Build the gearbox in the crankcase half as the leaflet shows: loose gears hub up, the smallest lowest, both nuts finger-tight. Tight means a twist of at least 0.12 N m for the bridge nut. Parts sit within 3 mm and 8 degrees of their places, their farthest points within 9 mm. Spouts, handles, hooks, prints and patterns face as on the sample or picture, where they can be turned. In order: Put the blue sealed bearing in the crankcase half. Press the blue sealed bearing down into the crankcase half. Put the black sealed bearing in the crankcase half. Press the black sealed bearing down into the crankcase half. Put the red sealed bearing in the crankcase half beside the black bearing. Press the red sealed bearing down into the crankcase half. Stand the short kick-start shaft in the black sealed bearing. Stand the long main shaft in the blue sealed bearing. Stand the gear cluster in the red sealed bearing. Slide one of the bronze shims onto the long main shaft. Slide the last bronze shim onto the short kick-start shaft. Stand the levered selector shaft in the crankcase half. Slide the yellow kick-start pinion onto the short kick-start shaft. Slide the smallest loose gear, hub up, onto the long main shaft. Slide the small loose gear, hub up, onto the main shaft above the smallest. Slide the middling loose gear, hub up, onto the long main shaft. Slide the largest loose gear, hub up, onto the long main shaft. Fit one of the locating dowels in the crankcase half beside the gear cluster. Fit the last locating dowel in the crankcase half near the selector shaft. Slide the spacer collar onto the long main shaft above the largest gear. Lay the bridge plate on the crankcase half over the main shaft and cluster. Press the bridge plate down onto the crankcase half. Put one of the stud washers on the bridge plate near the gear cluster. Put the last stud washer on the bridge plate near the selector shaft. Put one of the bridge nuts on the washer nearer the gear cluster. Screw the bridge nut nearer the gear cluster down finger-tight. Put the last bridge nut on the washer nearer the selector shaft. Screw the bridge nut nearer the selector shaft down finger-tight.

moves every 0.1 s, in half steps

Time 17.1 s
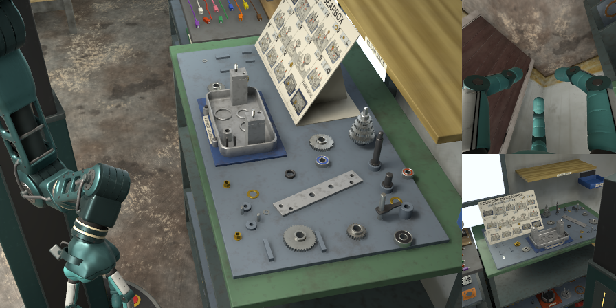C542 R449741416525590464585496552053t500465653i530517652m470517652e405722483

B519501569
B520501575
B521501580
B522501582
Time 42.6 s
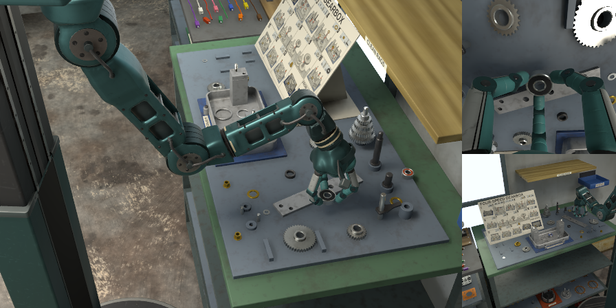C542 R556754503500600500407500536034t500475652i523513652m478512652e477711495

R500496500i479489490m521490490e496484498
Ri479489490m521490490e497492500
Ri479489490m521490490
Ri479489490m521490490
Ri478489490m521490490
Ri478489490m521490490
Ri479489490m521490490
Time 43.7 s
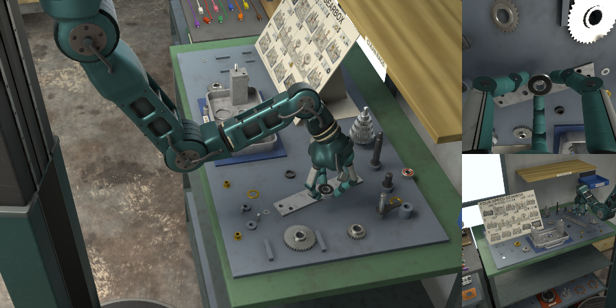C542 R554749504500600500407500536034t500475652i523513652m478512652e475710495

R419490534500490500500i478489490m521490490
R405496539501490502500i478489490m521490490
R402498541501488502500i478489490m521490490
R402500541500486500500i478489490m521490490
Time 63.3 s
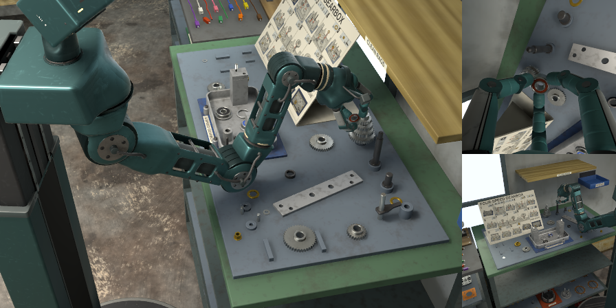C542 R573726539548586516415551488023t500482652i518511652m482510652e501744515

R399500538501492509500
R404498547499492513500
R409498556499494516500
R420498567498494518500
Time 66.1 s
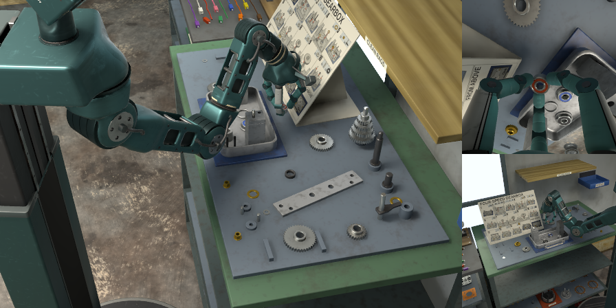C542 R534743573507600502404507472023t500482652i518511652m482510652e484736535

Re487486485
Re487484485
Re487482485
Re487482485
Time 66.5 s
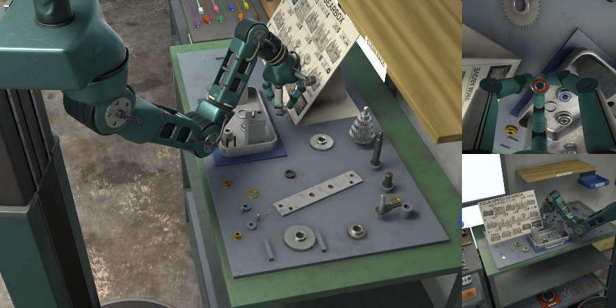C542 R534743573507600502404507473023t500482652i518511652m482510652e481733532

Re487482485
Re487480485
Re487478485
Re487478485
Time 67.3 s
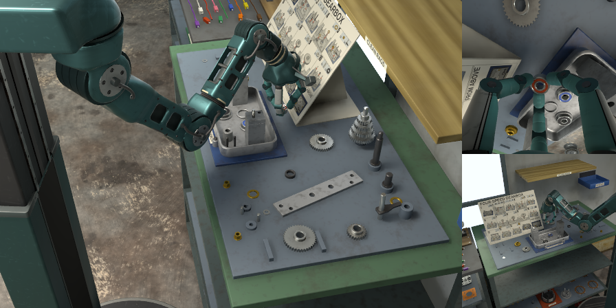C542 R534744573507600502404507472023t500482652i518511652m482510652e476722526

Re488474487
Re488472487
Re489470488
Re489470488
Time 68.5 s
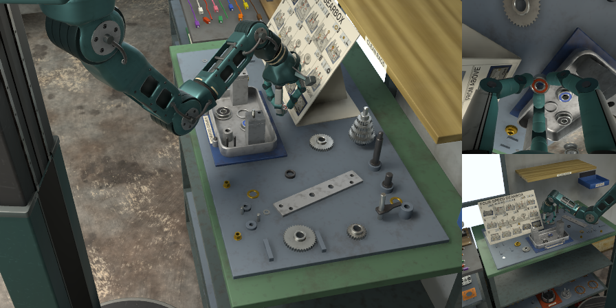C542 R534743573507600502404507472023t500482652i518510652m482510652e471706520

hold
Re499496498
Ri480490489
Ri480490489
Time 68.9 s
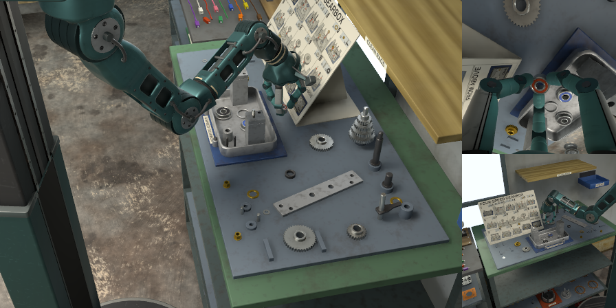C542 R534743573507600502404507472023t500482652i518510652m482510652e471705520

Ri480490489
Ri480490489
Ri480490489
R486498508500498500500i480490489
R465498520500496500500i480490489
R443498531500492500500t500514494i480490489
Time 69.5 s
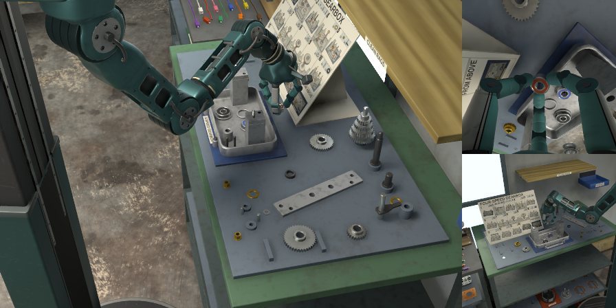C542 R531743575507600502405507471023t500482652i518510652m482510652e469706520

R429500542498490501500i480490489
R422500546500488503500i480490489
R421500547500488503500i480490488
R439516535500490503500t500514493i480490488
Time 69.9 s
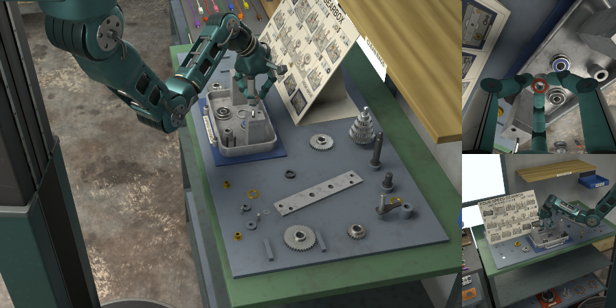C542 R514744585506600502407506463023t500482652i518510652m482510652e462707523

R465536520501494502500i480490489
R486546508500496500500i480490489
R497544502i480490489
R500530500i480490489
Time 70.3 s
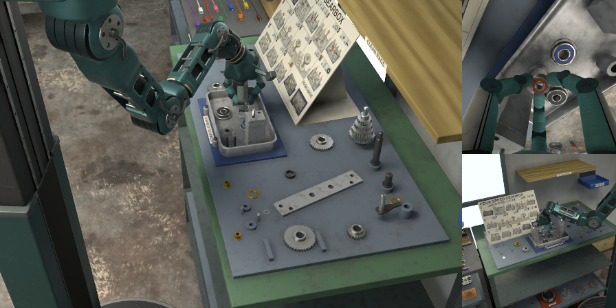C542 R509752588505600502409506460023t500482652i518510651m482510652e459708522

Ri480490489
Ri480490489
Ri480490489
Ri480490489
R500504500i480490489
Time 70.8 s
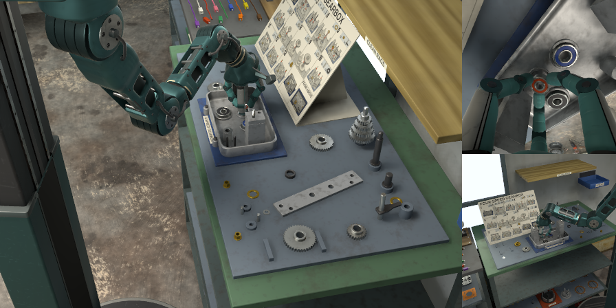C542 R509754588505600502409506460023t500482652i518510651m482510652e459708522

R501512502i480490489
R501516502i480490489
R500512500i480490489
R499506498i480490489
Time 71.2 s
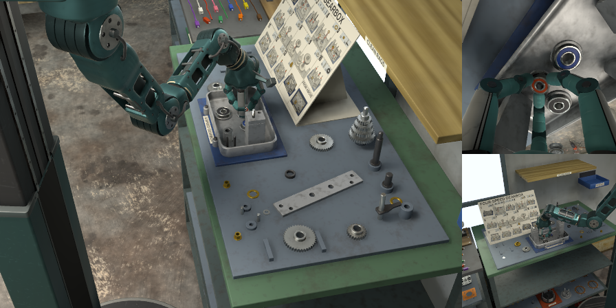C542 R509757588505600502409506460023t500482652i518510651m482510652e459708522

Ri480490489
Ri480490489
Ri480491489
Ri480491489
R500498500i480491489
R499494498i480491489
R500494500i480491489
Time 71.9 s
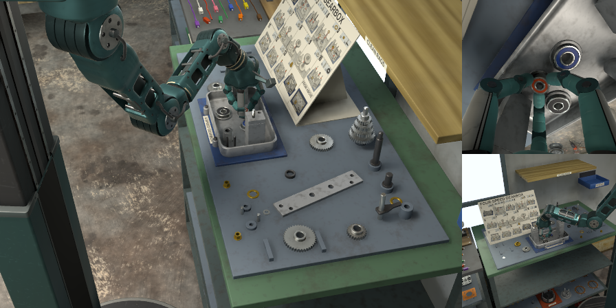C542 R509757588505600502409506460023t500482652i518510651m482510652e459708522

Ri480491489
R501502502i480491489
R500506500i480491489
R500506500i480491489
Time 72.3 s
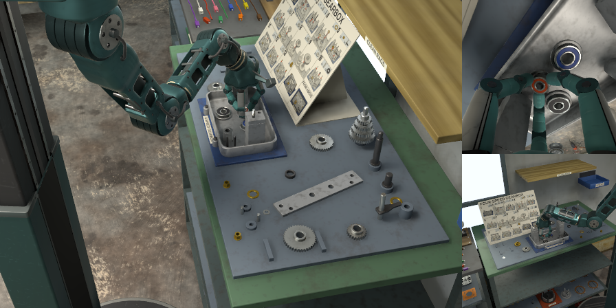C542 R509757588505600502409506460023t500482652i518510651m482510652e459708522

Ri480491489
Ri480491490
Ri480491490
Rt500513494i482491491m517490491
Rt500506497i492496496m508495496
Rt500499500i499500500m500500501
Rt500499500i501500500m499500500
Rt500499500i501501500m499501500
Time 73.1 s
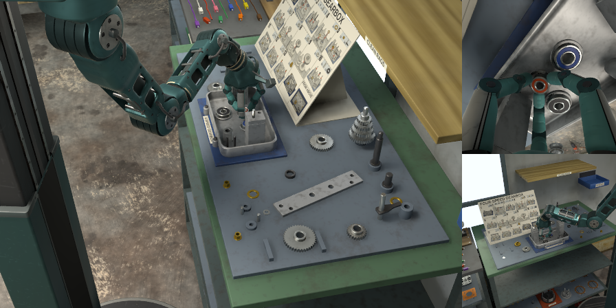C542 R509757588505600502409506460027t500480652i519511652m481511652e459708522

Rt500498500i502501500m499501500
Rm499501500
hold
Ri499500499m499500499
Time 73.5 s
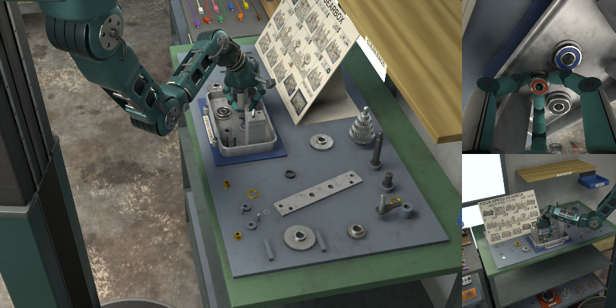C542 R509757588505600502409506460031t500478652i521512652m479512652e459708522

R500498500
R500496500i499499500
R500490500
R500486500
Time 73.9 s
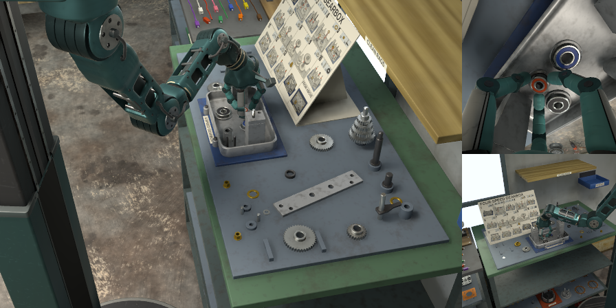C542 R509756588505600502409506460030t500478652i520511652m479512651e459708522

R500482500t500498500i501500501m501500501
R500480500m500500501
R500486500t500498500i501501500
Ri501501500
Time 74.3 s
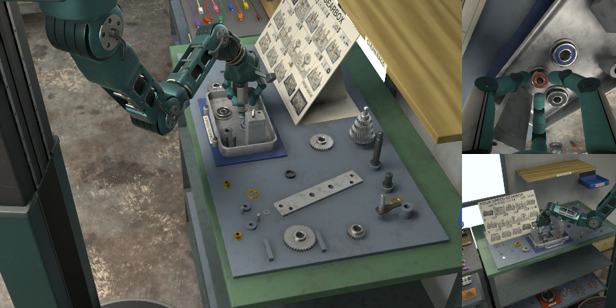C542 R509753588505600502409506460032t500476652i521512652m479512652e459708522

Rt500499500
hold
Rt500501500i499500500
R500500500498500504500t500507500i495497500m505497500
R503498500497500510500t500508500i494496500m507496500
R503496500497500510500t500505498i494496498m506496498
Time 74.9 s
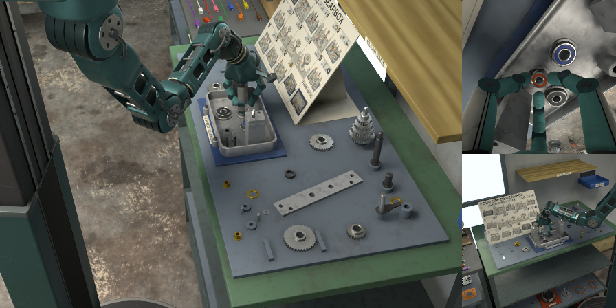C542 R509753588503600501409503460027t500479653i519511652m480511652e461707523

Rt500502500i499499500m501499500
Rt500503500i497498500m503498500
R502500499t500505499i494497498m506497498
R502502499t500500501i501500501m499500501
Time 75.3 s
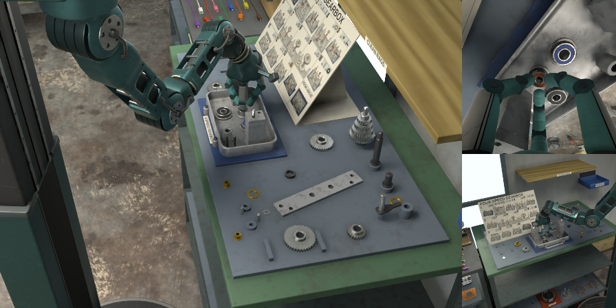C542 R509752588500600500408500460015t500485652i514508652m486508652e461706524

R500504500t500499500i501500500m499500500
R500506500t500505498i495497497m505497497
R500510500t500501501i499499501m501499501
R500512500t500504498i495497498m505497498
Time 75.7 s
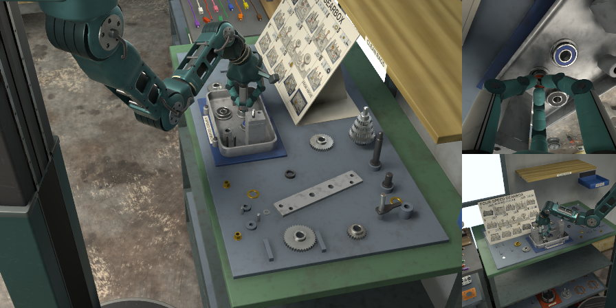C542 R509753588500600500408500460010t500487651i512507650m488507650e461707524

R500512503t500497501i504502502m496502502
R500512503t500498501i502501502m498501502
R498512501t500498502i503502503
R498514497i504502504m496502504
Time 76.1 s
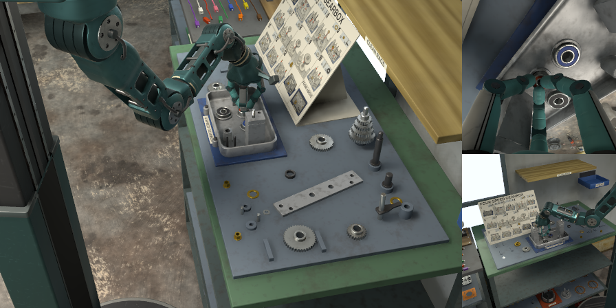C542 R510755588500600500408500460009t500485653i510506651m490506651e461706524

R495514494m495503503
R496520491i505503503m495503503
R495528489
R496530491i506504503m494503503
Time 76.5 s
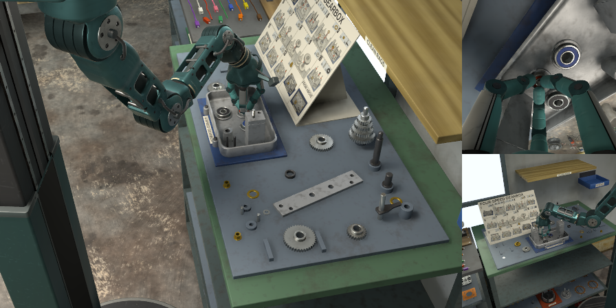C542 R509755588501600501409501460009t500485653i510506651m489506651e461707523

R496532491i507504504
R498522494i508505504m493504504
R499510496i509505505m492504505
R500502500t500500499i510506505m492505505
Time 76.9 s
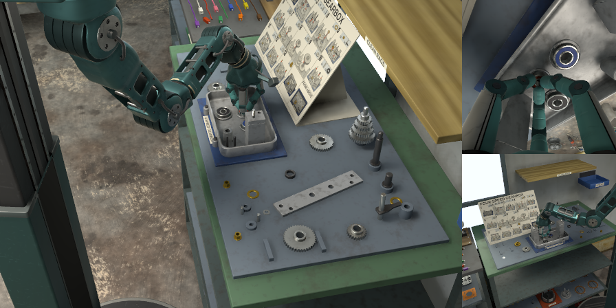C542 R509755588501600501408501460008t500485653i509505651m490506651e461707523

R500498500
R500500500i508505504m492504504
Ri501500500
Ri496497498
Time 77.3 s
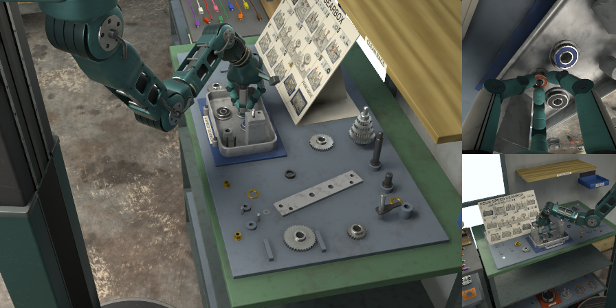C542 R510754588500600500408500460018t500485652i519511655m486508654e461707524

Ri494497497
R498502501t500499501i497498498m495503501
R497490500t500493501i504502499m489506501
R497472500t500489500i509505499m485509499
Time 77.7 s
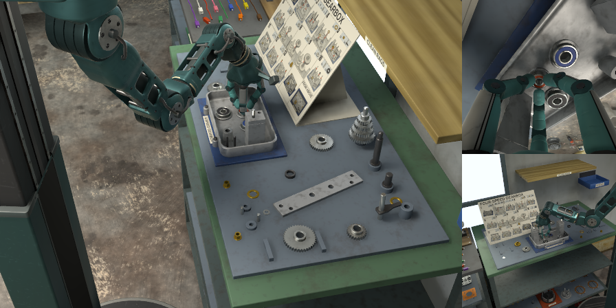C542 R509754588500600500408500460017t500485652i514508653m484509655e461707524

R500458500i508505500m493504498
R500450500m500500498
R508448494500502500500t500498500
R518446487
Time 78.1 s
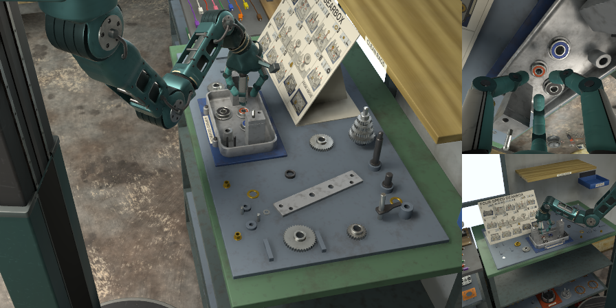C542 R510743587500600500408500460036t500474652i522513652m476514653e462705525

R536452471499504498500
R558464453498506497500
R571480441498508497500
R576492435498508497500
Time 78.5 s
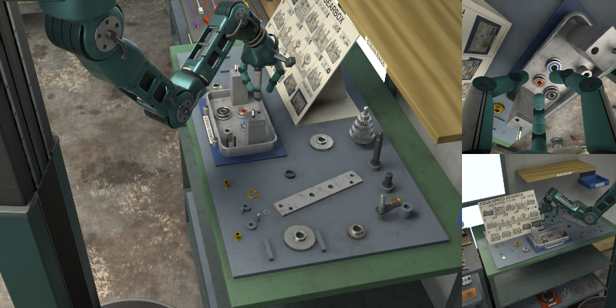C542 R521735578502600499407502464035t500474652i522513653m477513653e468705524

R576500435499508496500
R578500437499508496500
R578500437498510494500
R578500437498510494500
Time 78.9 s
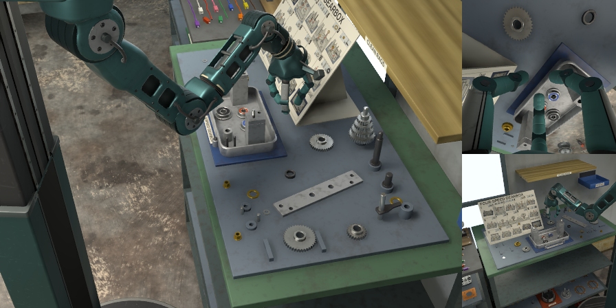C542 R538735564505600498405504470035t500474652i522513653m477513653e474704518

R578500437496510495500
R578500437498510494500
R576500435498510494500
R576500435498510494500
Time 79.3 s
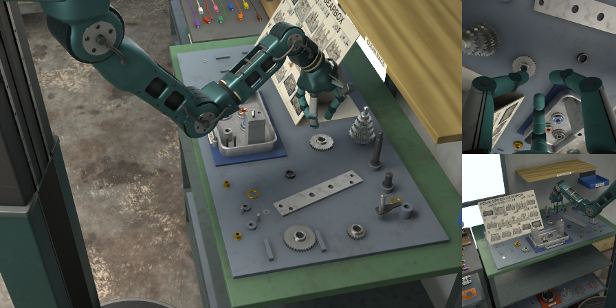C542 R554735551508600496403507477035t500474652i522513653m477513653e482702514

R578500437498510494500
R578500437498510494500
R578500437498510494500
R576500438500508493500
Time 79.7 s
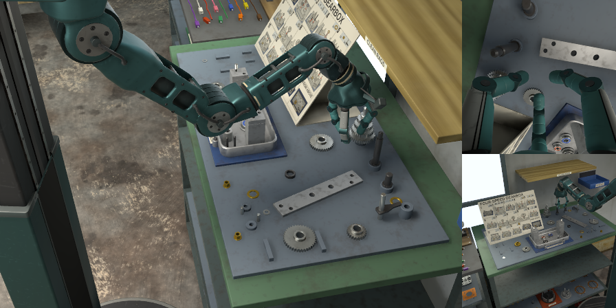C542 R573735535512599494402511485035t500474652i522513653m477513653e491697509

R575504436501508494500
R575510436499508496500
R565522446499506496500
R550538459499506496500
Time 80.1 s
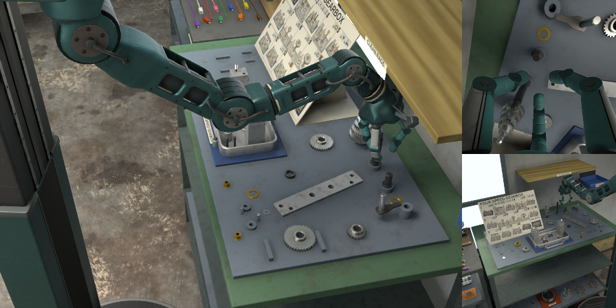C542 R588737523514599493401513490035t500474652i522513653m477513653e501690505

R530546476
R513542491
R503526498500500497500
R500510500
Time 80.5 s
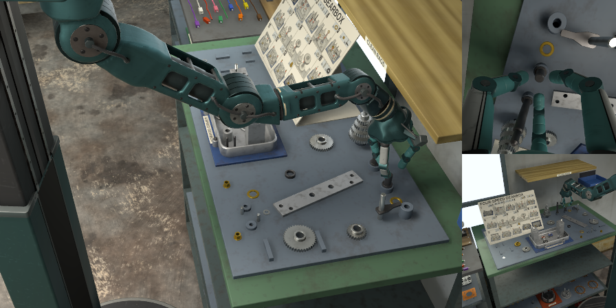C542 R593746519515599493401515492035t500474652i522513653m477513653e504687503

hold
R500500500
Rt500501500i499499500m501499500
R502512499t500504500i496497500m505497500
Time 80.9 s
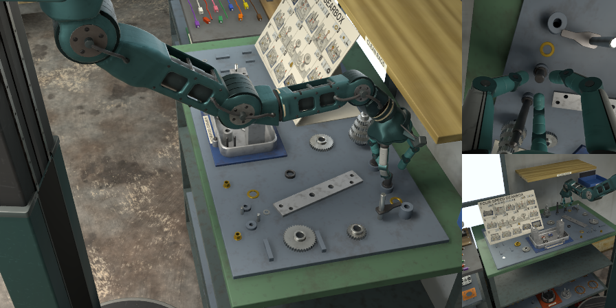C542 R593747519516599493401515492035t500474652i522513653m477513653e504687503

R504528499
R504532499498502501500t500504500i495497500m505497500
R503526498t500504500i495497500m505497500
R502518499499500498500t500504500i495497500m505497500
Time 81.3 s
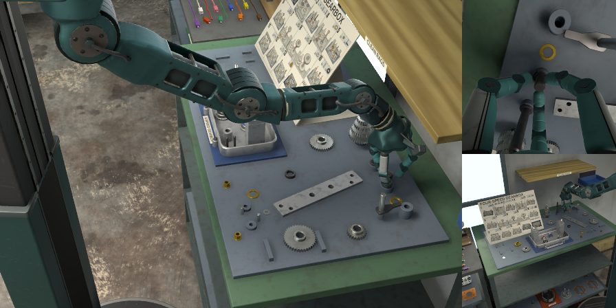C542 R594753518515599492401515493022t500480652i516509653m483510653e506684504

R500512500t500504501i495497500m505497500
Rt500504501i495497500m505497500
R500500500t500505500i495497500m501500499
Rt500506499i499500499m500500499
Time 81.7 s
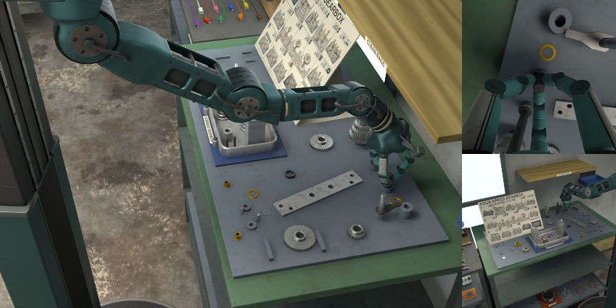C542 R594754518516598492401515493014t500485653i513507654m486508653e506684504

Rt500506500
Rt500509496i487492493m514492493
Rt500519488i471484480m529483481
Rt500527480i462478468m538478468
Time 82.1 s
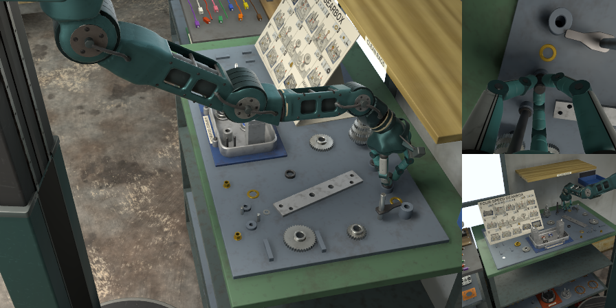C542 R594754518516598492401515493011t500488652i512507653m487508652e506684504

Rt500522485i468482475m532482476
Rt500520487i469483477m530483478
R500482500i469483477
R500460500i469483477
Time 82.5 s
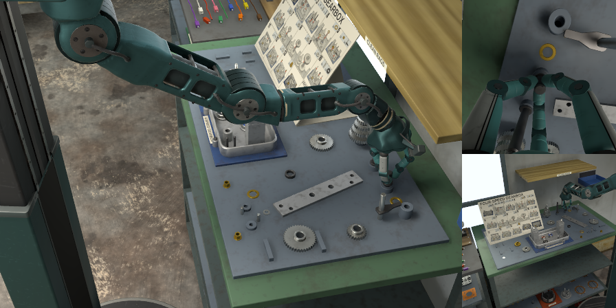C542 R594753518516598492401515493010t500489651i512507652m487508652e505685504

R490440507500502500500t500521487i468483476m532483477
R477428516501504502500t500520488i469483477m531483478
R458430530501504502500t500522485i467482473m533482474
R440438543501506502500t500525483i463480469m536480470
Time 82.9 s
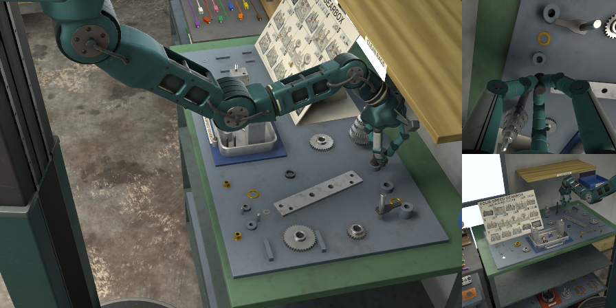C542 R588737523515599492401515496010t500489651i512507652m487507652e500690505

R426454551501508502500t500528480i461479464m539479465
R419466556500508503500i460479463m540479464
R418476557500508503500i460479463m540479464
R417482560501510502500i460479463m540479464
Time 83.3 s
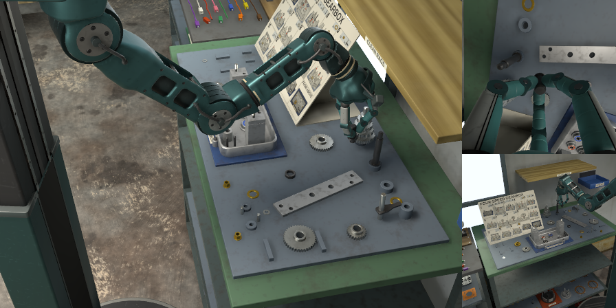C542 R570730535515599492401515502009t500489651i511507652m487507652e491697511

R416488561501510502500i460479463m540479464
R416492561500510503500i460479463m540479464
R416496561500510503500i460479463m540479464
R416498561501512504500i460479463m540479464
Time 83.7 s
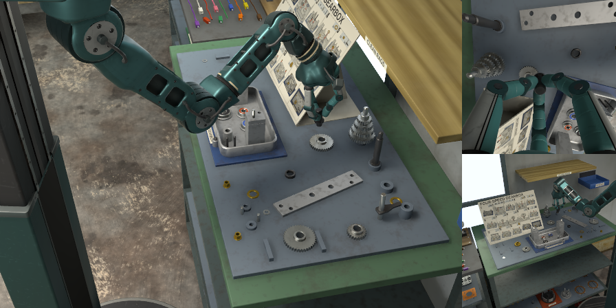C542 R554728547513599492401514508009t500489651i512507652m487507652e481701517

R416498561502512503500i460479463m540479464
R416500558501510502500i460480463m540479464
R416504558500510503500i460480463m540480464
R417504560500510503500t500527481i460480463m540480464
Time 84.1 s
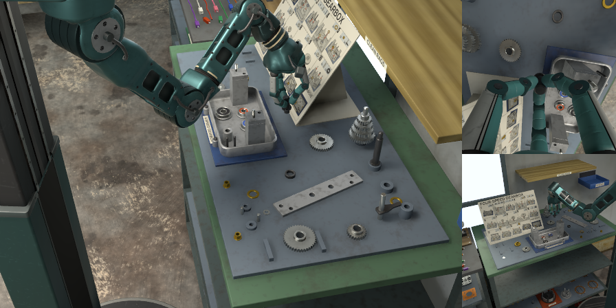C542 R533728561511599491402512518009t500489651i512507652m487507652e472703523

R417506560501510502500i460480463m540480464
R417508560501510502500i460480463m540480464
R418512557500510503500i460480463m540480464
R418516557500508503500i459480463m540480464
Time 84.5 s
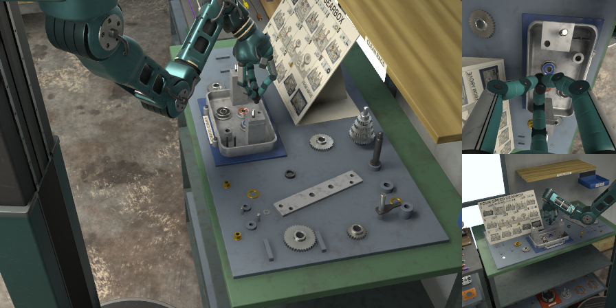C542 R514731574510599491404512525009t500489651i511507652m487507652e465702530

R419524556501508502500i459480463m541480464
R422530556501508502500i459480463m541480464
R434540548501506502500i459480463m541480464
R450548536501504502500i459480463m541480464
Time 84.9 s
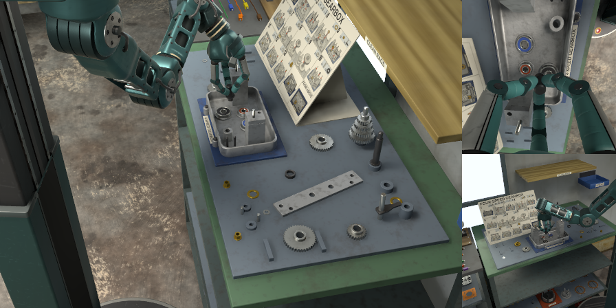C542 R499739586509599491405511530009t500489651i511507652m487507652e457700535

R468550521i459480463m541480464
R484544509501502502500i459480463m541480463
R495528504i459481463m541480464
R500510500i459481463m541480464
